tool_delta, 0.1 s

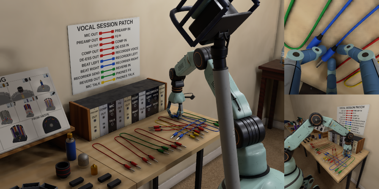R 195 767 1788, 1 100 0, -53 0 -85, 23, tips 0 -20 146, 17 10 147, -17 10 146. Base. Camera 782, 0 33 94, 100 0 0

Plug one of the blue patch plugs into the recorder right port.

R500500500500500500499t500501500i499499500m501499500 B500500500
